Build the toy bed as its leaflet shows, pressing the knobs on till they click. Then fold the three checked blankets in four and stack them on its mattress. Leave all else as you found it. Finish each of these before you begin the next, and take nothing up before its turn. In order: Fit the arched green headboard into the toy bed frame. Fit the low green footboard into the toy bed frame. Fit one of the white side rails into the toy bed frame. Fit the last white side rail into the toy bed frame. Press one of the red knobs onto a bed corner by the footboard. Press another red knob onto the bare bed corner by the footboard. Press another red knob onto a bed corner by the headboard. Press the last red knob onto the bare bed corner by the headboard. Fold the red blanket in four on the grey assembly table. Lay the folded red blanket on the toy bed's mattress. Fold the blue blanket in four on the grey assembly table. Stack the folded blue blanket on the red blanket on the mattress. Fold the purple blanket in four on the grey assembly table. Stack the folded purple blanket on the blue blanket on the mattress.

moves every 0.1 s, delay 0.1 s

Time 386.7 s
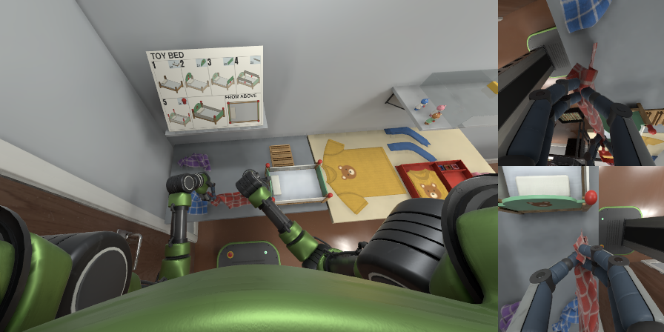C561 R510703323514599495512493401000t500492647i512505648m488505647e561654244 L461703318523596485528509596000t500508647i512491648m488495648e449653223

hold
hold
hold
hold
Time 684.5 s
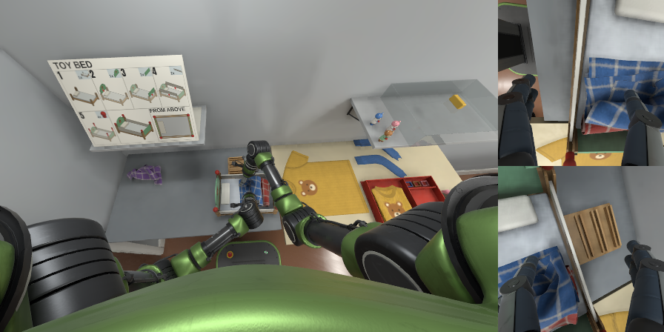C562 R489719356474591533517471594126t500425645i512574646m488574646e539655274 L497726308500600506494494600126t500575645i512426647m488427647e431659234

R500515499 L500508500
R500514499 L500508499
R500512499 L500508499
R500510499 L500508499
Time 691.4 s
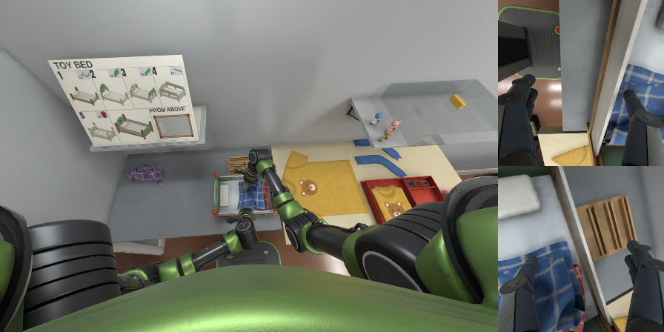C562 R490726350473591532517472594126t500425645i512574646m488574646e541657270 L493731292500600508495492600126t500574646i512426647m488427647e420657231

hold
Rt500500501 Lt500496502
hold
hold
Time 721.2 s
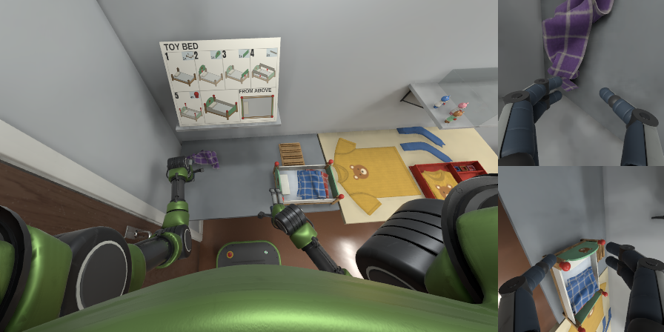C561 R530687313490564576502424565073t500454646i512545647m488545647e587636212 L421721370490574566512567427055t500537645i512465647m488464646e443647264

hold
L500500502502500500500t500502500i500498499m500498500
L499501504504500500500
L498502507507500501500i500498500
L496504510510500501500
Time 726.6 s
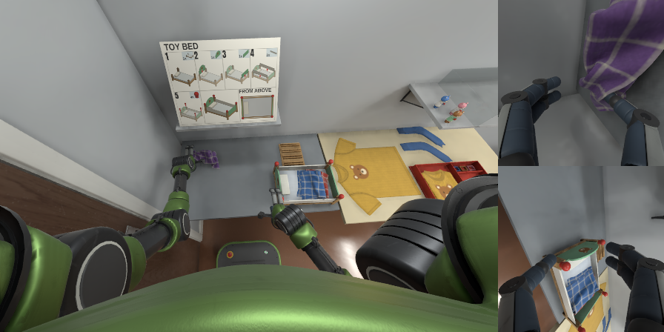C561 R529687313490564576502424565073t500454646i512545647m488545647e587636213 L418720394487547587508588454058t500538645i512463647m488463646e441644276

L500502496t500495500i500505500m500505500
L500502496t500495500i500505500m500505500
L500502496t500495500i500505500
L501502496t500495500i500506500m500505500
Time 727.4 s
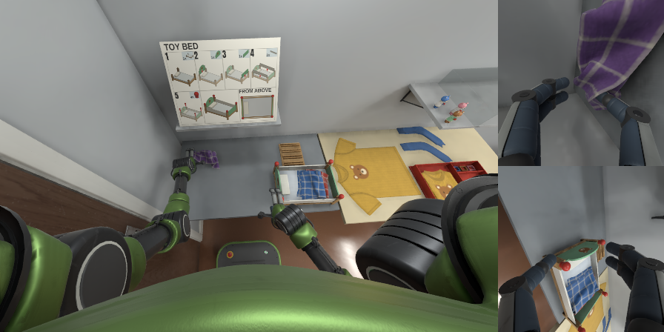C561 R529687313490564576502424565073t500454646i512545647m488545647e587636213 L419722392487547587508588454034t500526645i512475647m488474646e441644275

L500502496t500495500i500506500m500504500
L501502496t500495500i500506500m500504500
L501502496t500495500i500506499m500504500
L501503496t500495500i500506499m500504500
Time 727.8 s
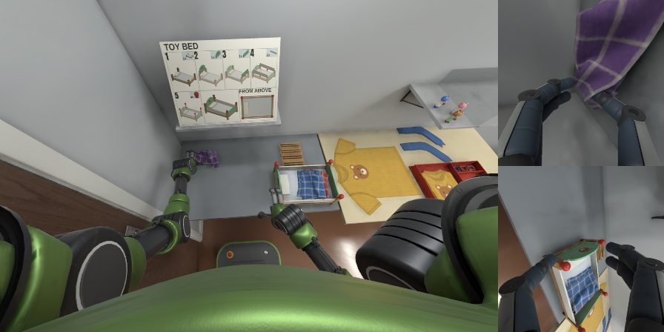C561 R529687313490564576502424565073t500454646i512545647m488545647e587636213 L419723391487547587508588454022t500520645i512482647m488479646e441645274

L500503497t500495500i500505500m500504500
L500503497t500495500i500504500m500504500
L500503497t500495500i500504500m500504500
L500503497t500495500i500505500m500504500
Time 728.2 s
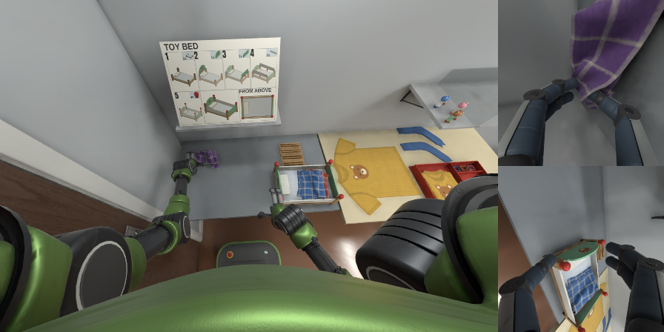C561 R529687313490564576502424565073t500454646i512545647m488545647e587636213 L419724390487547587508588454012t500514645i512488647m488483646e441645274

L501504497t500495500i500505500m500504500
Lt500495500i500505500m500504500
L500502498t500495500i500505500m500504500
Lt500495500i500505500m500504500
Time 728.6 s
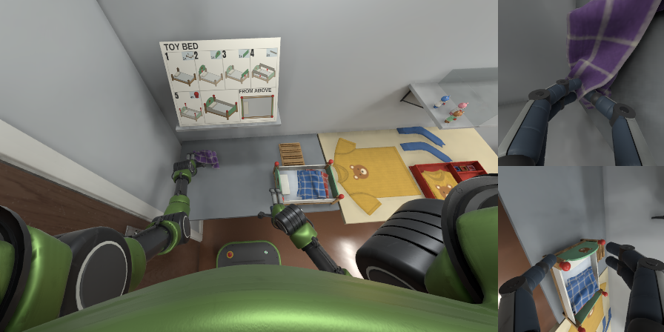C561 R529687313490564576502424565073t500454646i512545647m488545647e587636213 L419725390487547587508588454001t500508645i512493647m488487646e441645274

Lt500495500i500505500m500504500
L500499499t500494499i500506499m500505500
Lt500495499m500505500
Lt500498499i500504498m500505500
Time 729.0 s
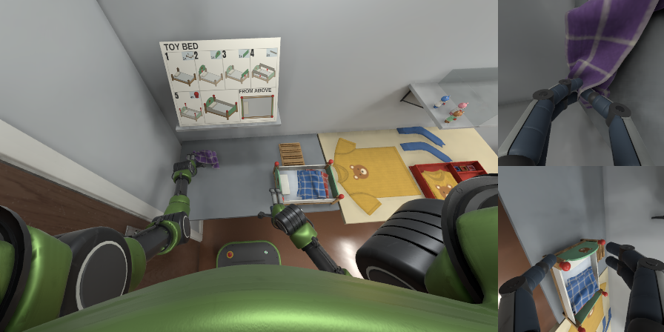C561 R529687313490564576502424565073t500454646i512545647m488545647e587636213 L419726390487547587508588454000t500506647i512494648m488492647e441645274

Lm500506499
Lm500507499
Lt500496498i500504498m500503499
L501499498t500489495i500509496m500506497
L502496496t500484492i500513494m500511494
L505491492t500480490i500516493m500514493
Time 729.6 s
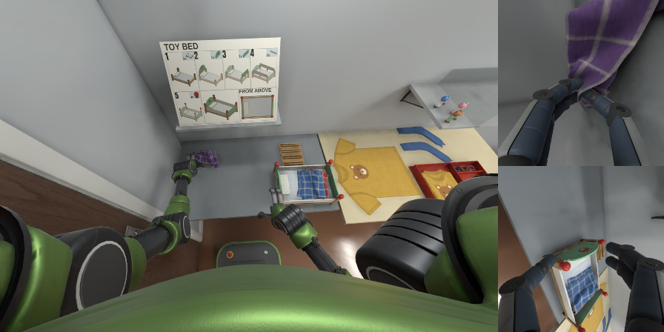C561 R529687313490564576502424565073t500454646i512545647m488545647e587636213 L419725390487547587508588454000t500506647i512495648m488494647e441645274

L508484487500501500500t500481490i500516492
L511478482
L514473478
L517470475500502500500
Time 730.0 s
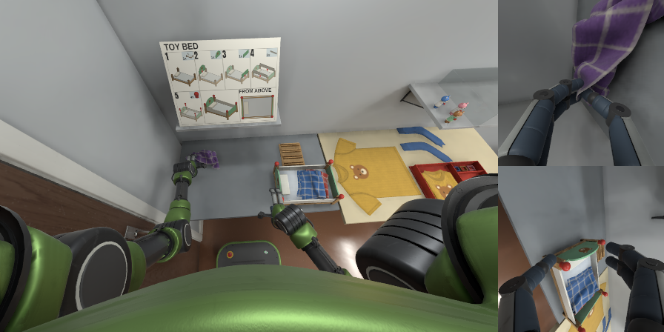C561 R530687313490564576502424565073t500454646i512545647m488545647e587636212 L421721386487547587507588453000t500505646i512496648m488494647e443646268

L519468474
L520468474501503500500
L521467475
L522467475501503500500
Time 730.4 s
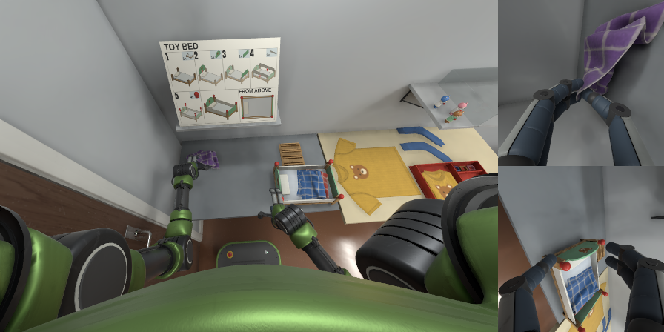C561 R529687313490564576502424565073t500454646i512545647m488545647e587636213 L427712379489547587506588453000t500505646i512496648m488494647e446649257

L522467475
L521467475500503500500
L522467475
L521467475500503500500
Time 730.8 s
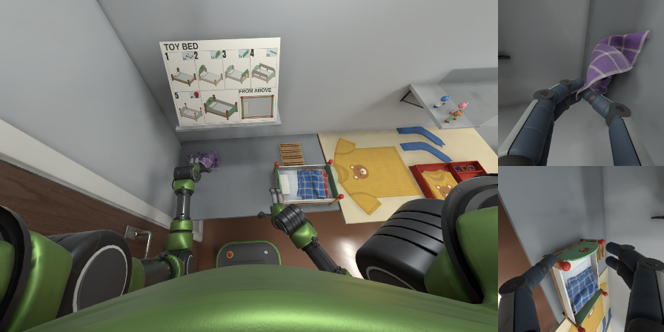C561 R529687313490564576502424565073t500454646i512545647m488545647e587636213 L434702371491547588505588453000t500505646i512496648m488494647e448650246

L522467475
L521467476501503500500
L521466477501503499500
L520465479501504499500
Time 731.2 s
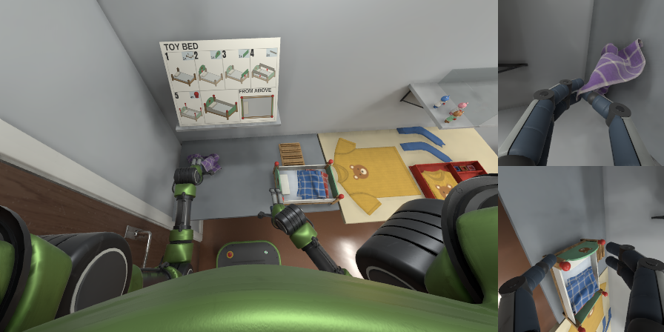C561 R529687313490564576502424565073t500454646i512545647m488545647e587636213 L441692364494547588504588453000t500505646i512496647m488494647e448649238

L519464480500504498500
L519462481500504498500
L518462481500504498500
L518462481500504498500
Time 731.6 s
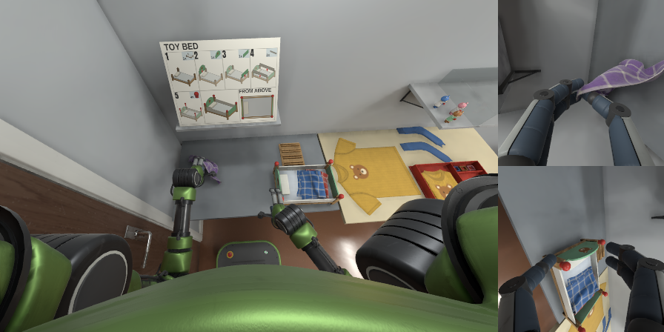C562 R528694309490564576503424565073t500454646i512545647m488545647e585643208 L445688354498547588503588453000t500505646i512496647m488494647e446656228

L518462481500504498500
L518463481500504498500
L517466483501504498500
L514470485
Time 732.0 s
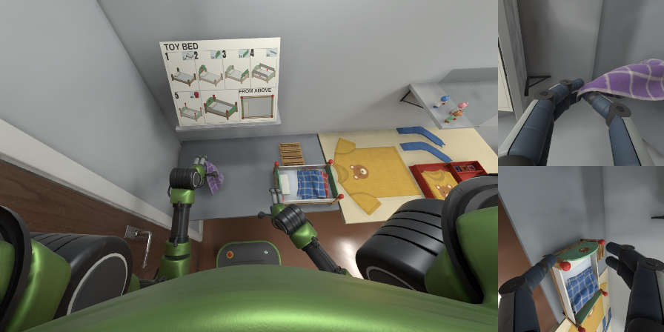C562 R528694309490564576503424565073t500454646i512545647m488545647e585643208 L451676349503547588503588453000t500505646i512496647m488494647e445655224

L511476488500503499500
L508482491500502499500
L505489494
hold
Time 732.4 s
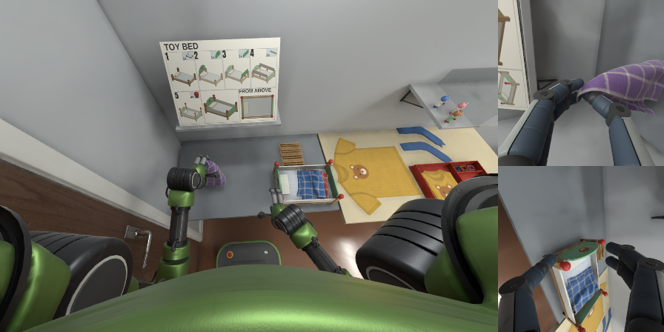C562 R528694309490564576503424565073t500454646i512545647m488545647e585643208 L454669345506547588503588453000t500505646i512496647m488494647e444655223

hold
hold
hold
hold
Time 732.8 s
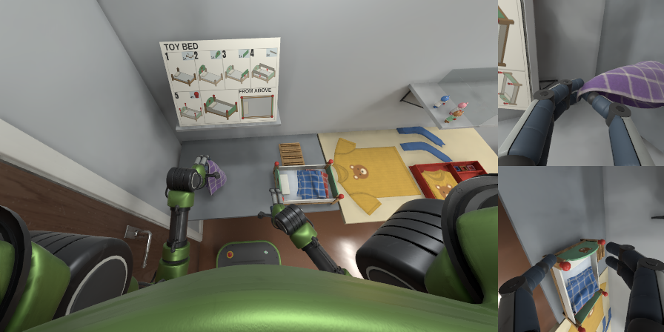C562 R528694309490564576503424565073t500454646i512545647m488545647e585643208 L455668344506547588503588453000t500505646i512496647m488494647e444655222

hold
hold
R500498499 L500498499
R500493499e500494500 L500493499e500494500
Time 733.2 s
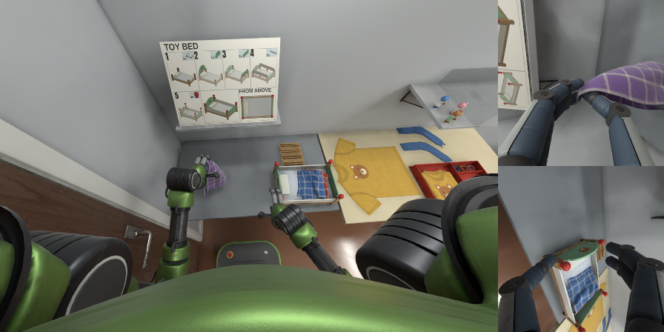C562 R528694309490564576503424565073t500454646i512545647m488545647e585643208 L455668344506547588503588453000t500505646i512496647m488494647e444655222

R500485499e500485500 L500484500e500485500
R500475500e500477500 L500474500e500477501
R500467500e500472500 L500466500e500472502
R500466500e500471500 L500465499e500471502
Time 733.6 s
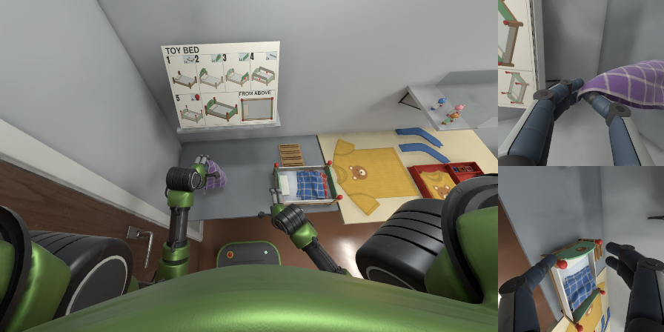C562 R524688315490564576503424565073t500454646i512545647m488545647e580639214 L451662351507547588503588453000t500505646i512496647m488494647e439651229

R500467500e500471500 L500467499e500471501
R500469499e500471500 L500470499e500471500
R500471499e500471500 L500471500e500471500
R499472499e500471500 L500472500e500471499
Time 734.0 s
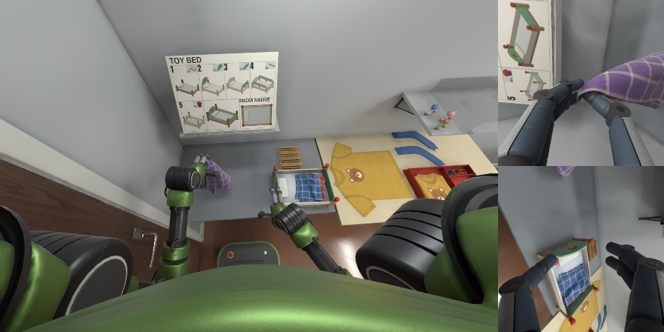C561 R529688306490564576503424565073t500454646i512545647m488545647e586640206 L457663342506547588503588453000t500505646i512496647m488494647e445652220

R499477499e500471500 L500477500e500470498
R500485500e500478500 L500485499e500478497
R500492500
hold
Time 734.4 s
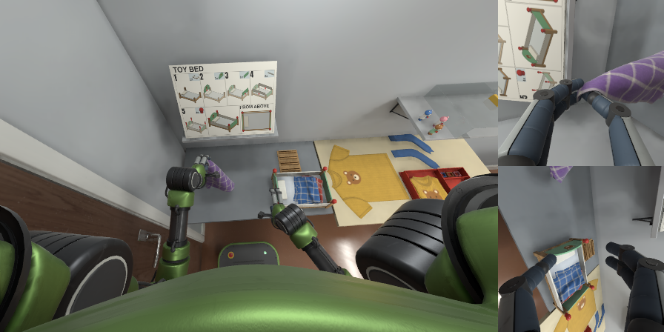C561 R529691311491564576503424565073t500454646i512545647m488545647e585641210 L457665347507547588503588453000t500505646i512496647m488494647e444653226

hold
hold
hold
hold
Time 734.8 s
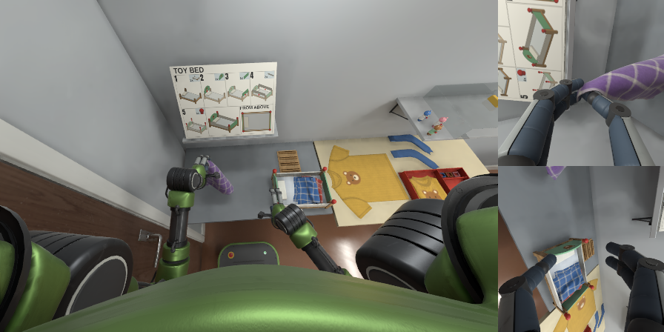C561 R529692311491564576503424565073t500454646i512545647m488545647e585641210 L457666347507547588502588453000t500505646i512496647m488494647e444653225

hold
hold
hold
hold
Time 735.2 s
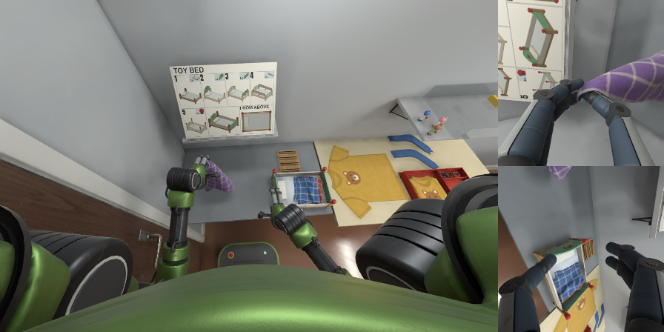C561 R529692311491564576503424565073t500454646i512545647m488545647e585641210 L457666347507547588502588453000t500505646i512496647m488494647e444653225

hold
hold
hold
hold
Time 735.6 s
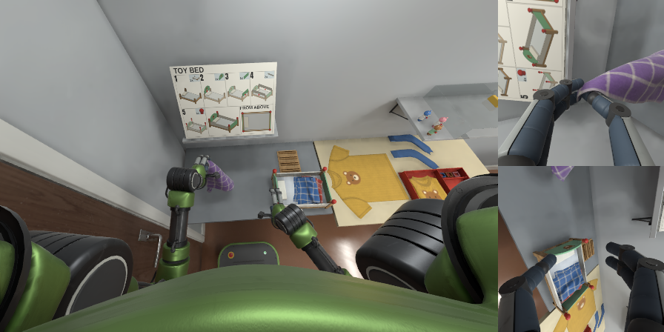C561 R529692311491564576503424565073t500454646i512545647m488545647e585641210 L457666347507547588502588453000t500505646i512496647m488494647e444653225

hold
hold
hold
hold
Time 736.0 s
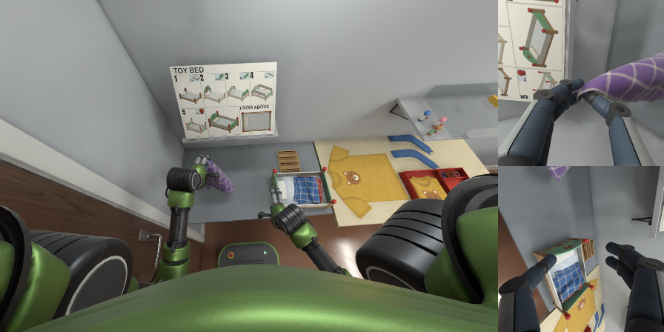C561 R529692311491564576503424565073t500454646i512545647m488545647e585641210 L457666347507547588502588453000t500505646i512496647m488494647e444653225

hold
hold
hold
hold
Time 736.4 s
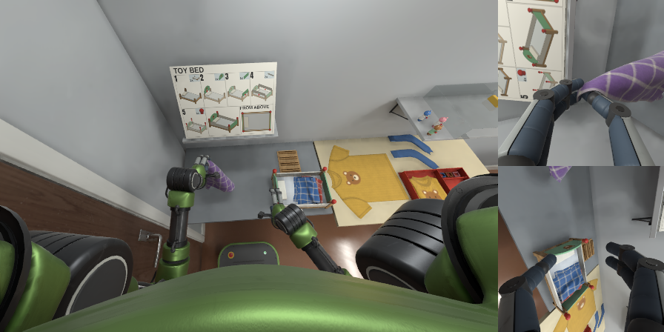C561 R529691311491564576503424565073t500454646i512545647m488545647e585641210 L457666347507547588502588453000t500505646i512496647m488494647e444653225

hold
hold
hold
hold
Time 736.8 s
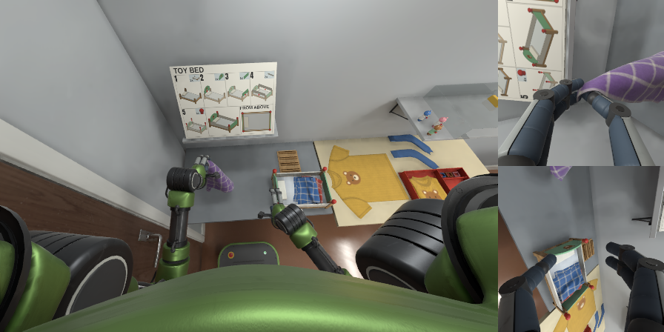C561 R529691311491564576503424565073t500454646i512545647m488545647e585641210 L457666347507547588502588453000t500505646i512496647m488494647e444653225

hold
hold
hold
hold
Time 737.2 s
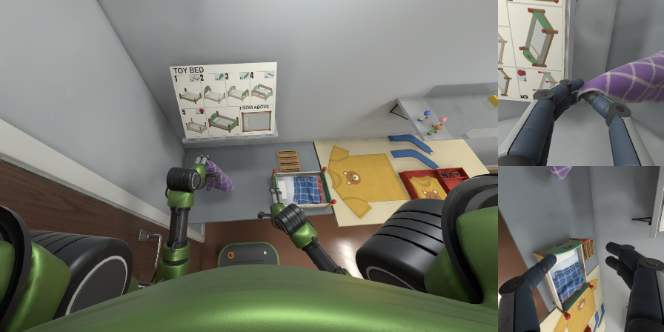C561 R529691311491564576503424565073t500454646i512545647m488545647e585641210 L457666347507547588502588453000t500505646i512496647m488494647e444653225

hold
hold
hold
hold
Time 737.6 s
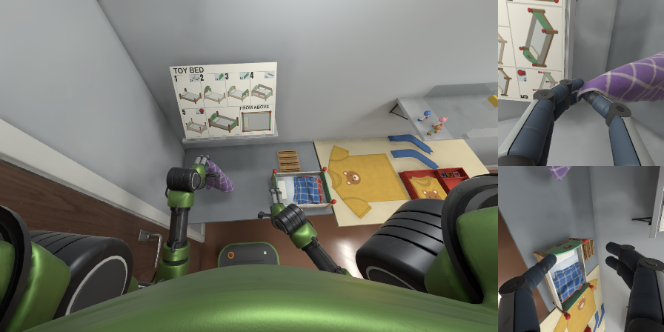C561 R529691311491564576503424565073t500454646i512545647m488545647e585641210 L457666347507547588502588453000t500505646i512496647m488494647e444653225

hold
hold
hold
hold
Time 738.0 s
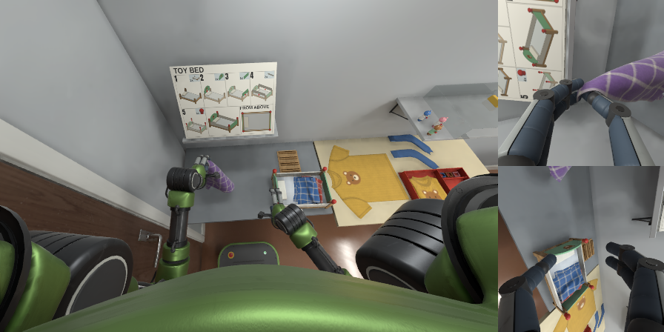C561 R529691311491564576503424565073t500454646i512545647m488545647e585641210 L457666347507547588502588453000t500505646i512496647m488494647e444653225

hold
hold
hold
hold
